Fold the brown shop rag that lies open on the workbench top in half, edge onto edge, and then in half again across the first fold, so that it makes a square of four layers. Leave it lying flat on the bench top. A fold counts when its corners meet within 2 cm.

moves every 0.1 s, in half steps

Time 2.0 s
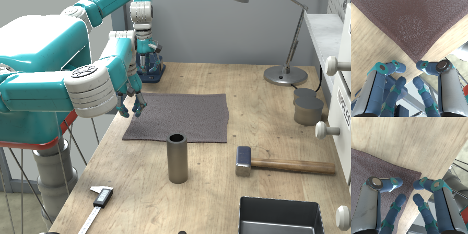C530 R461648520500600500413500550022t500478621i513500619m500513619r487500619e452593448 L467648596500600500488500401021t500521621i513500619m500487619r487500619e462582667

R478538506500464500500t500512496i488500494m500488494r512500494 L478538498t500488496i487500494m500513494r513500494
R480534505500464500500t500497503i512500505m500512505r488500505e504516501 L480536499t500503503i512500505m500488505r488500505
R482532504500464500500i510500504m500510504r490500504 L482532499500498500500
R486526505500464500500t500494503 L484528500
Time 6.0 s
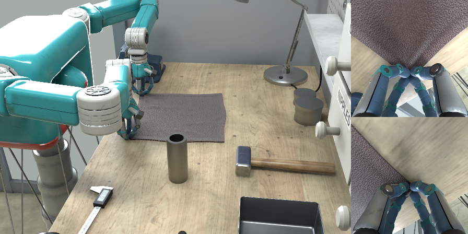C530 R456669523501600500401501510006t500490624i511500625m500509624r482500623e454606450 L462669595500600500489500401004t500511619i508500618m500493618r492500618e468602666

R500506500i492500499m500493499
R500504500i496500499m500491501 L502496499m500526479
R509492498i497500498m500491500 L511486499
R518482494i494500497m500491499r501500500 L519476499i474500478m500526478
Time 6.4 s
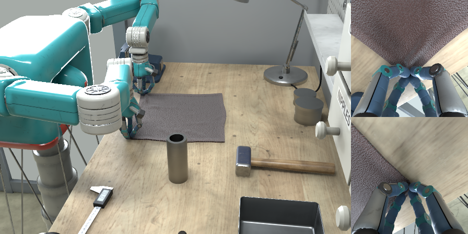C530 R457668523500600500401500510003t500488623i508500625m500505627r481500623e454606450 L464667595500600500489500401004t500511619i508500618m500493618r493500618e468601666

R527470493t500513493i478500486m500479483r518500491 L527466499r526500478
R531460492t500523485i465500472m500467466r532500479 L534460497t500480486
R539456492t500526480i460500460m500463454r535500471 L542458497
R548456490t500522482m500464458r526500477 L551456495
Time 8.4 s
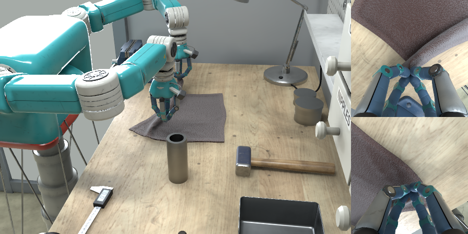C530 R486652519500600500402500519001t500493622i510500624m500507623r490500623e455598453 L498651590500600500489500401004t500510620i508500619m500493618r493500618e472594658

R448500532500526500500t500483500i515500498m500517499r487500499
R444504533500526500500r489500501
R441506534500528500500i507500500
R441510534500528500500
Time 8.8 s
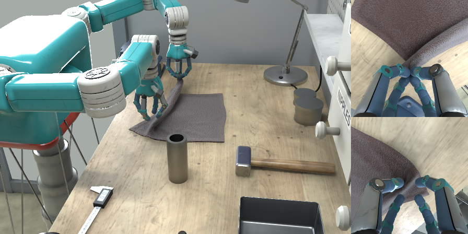C530 R476653526500600500407500536030t500478623i522500623m500521623r479500623e456597455 L498651590500600500489500401004t500510620i508500619m500493618r493500618e472594658

R443514534500526500500r499500500
R449518530500526500500
R453522527500526500500e507502520
R461522521502526501500
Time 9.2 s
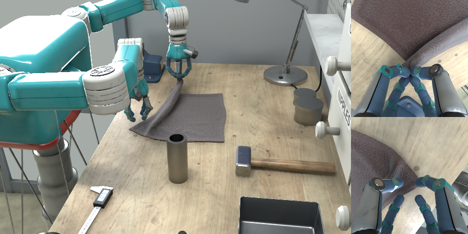C530 R465657532500600500415501553032t500477623i523500623m500523623r478500623e458598460 L498651590500600500489500401004t500510620i508500619m500493618r493500618e472595658

R468520518502528501500
R478514513500520500500
R490504506500508500500
hold
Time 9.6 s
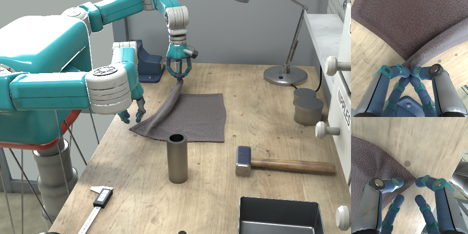C530 R460660535500600500424500565032t500477623i523500623m500523623r478500623e458600462 L498651590500600500489500401004t500510620i508500619m500493618r493500618e472595658

hold
R498514499
R500530500
R498536499
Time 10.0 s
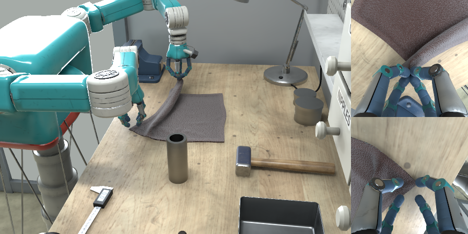C530 R460665535500600500424500564032t500477623i523500623m500523623r478500623e459602462 L498651590500600500489500401004t500510620i508500619m500493618r493500618e472595658

R500532500
R498524499
R498518499
R498510499
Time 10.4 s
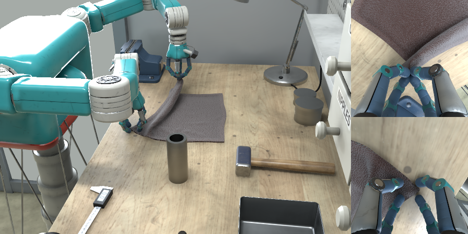C530 R460669535501600501424500564032t500478622i523500623m500523623r478500622e459605462 L498651590500600500489500401004t500510620i508500619m500493618r493500618e472595658

Rt500500501
Rt500499501i499500500m500499500
Rt500503499i493500497m500493497r506500498
Rt500509497i485500494m500485494r514500495
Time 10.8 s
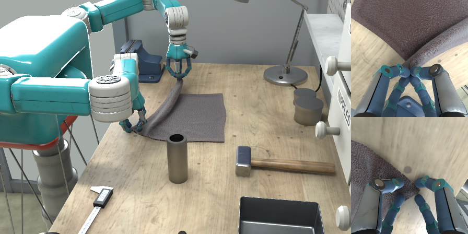C530 R460669535501600500424500564028t500479622i520500622m500520622r480500622e459605462 L498651590500600500489500401004t500510620i508500619m500493618r493500618e472595658

R498506499t500518491i474500485m500474485r525500486
Rt500524485i467500476m500468476r532500476
R499502502t500520487i473500479m500473480r528500479
Rt500517489i476500482m500476482r525500481
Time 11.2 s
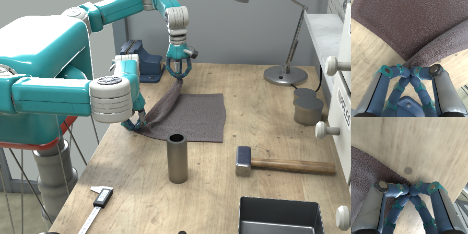C530 R461670535500600500424500564005t500490617i508500616m500508617r491500617e459606463 L498651590500600500489500401004t500510620i508500619m500493618r493500618e472595658

R502498501t500516490
Ri476500481m500476481r526500480
R502500501t500517489i475500481m500475481
R502500501m500475480r526500479
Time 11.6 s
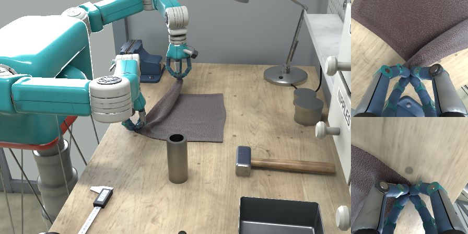C530 R461670535500600500423500564004t500490618i508500617m500508617r491500618e459606463 L498651590500600500489500401004t500510620i508500619m500493618r493500618e472595658

R502500501
R504500499t500518488i474500480m500474479r527500478
hold
R502498499i474500479
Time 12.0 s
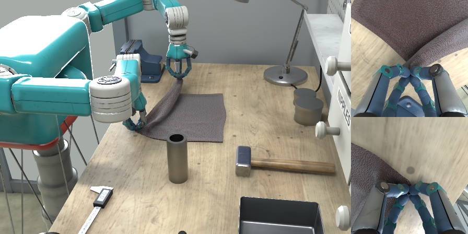C530 R461670535500600500423500564004t500490619i507500618m500508618r491500618e459606463 L498651590500600500489500401004t500510620i508500619m500493618r493500618e472595658

R504488493500494500500r528500477
R510476486500486500500t500519487i473500478m500473478
R518466480500482500500
R523460477500482500500
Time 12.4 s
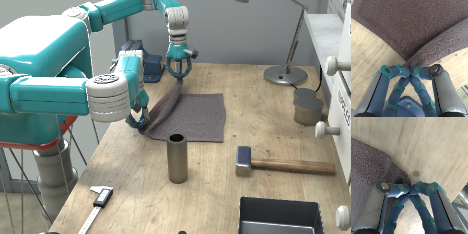C530 R465665532500600500418500557004t500490619i507500618m500508618r492500619e458603460 L498651590500600500489500401004t500510620i508500619m500493618r493500618e472595658

R528456472500482500500t500519486m500473477
R535456468498482499500r528500476
R547458465498482499500
R556462461500482500500
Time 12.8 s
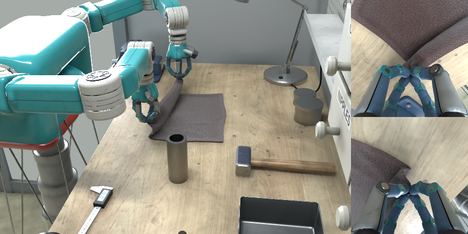C530 R474656525500600500411500545004t500490619i507500618m500507619r492500619e456599455 L498651590500600500489500401004t500510620i508500619m500493618r493500618e472595658

R564466461500482500500
R568472462500482500500e494488490 L502498501
R577482469500482500500e499490502 L523504498
R581494474500482500500i472500477 L545510495
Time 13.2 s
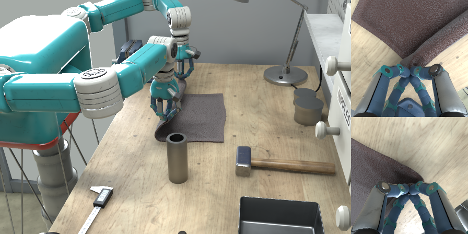C530 R490652518499600501406499533003t500490619i507500618m500507619r492500619e455597453 L501652589500600500489500401004t500511620i508500619m500493618r493500618e473595657

R580512480498482499500 L557518495
R573524484499482498500 L560522493
R561532489499482498500 L555526496
R552536491498482499500 L549530496
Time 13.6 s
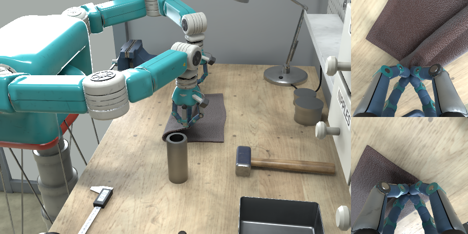C530 R505657515500600500402500520003t500490619i507500618m500507619r492500619e457601458 L513657587500600500489500401004t500511620i508500619m500493618r493500618e476599651

R545536493498482499500t500519486r529500476 L542532499
R537534493500484500500 L533530501
R520522495501490498500 L518518501
R505508497m500473476r529500475
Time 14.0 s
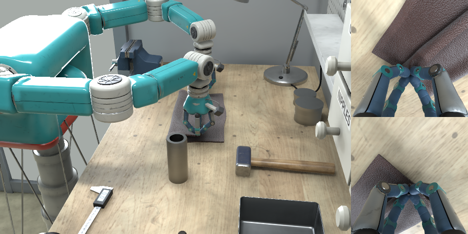C530 R511663514500600501401500510003t500491619i507500618m500507619r492500619e459605463 L519662586500600500489500401004t500511620i508500619m500493618r493500618e479602647

hold
R498498499498500499500
hold
hold
hold
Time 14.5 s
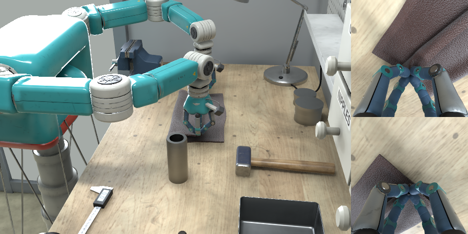C530 R512663515500600501401500510003t500491619i507500618m500507619r492500619e459605464 L519662586500600500489500401004t500511620i508500619m500493618r493500618e479603647

R515502498 L507500506
R532504498 L513502506
R537504500 L517504507
R532502498 L513502506
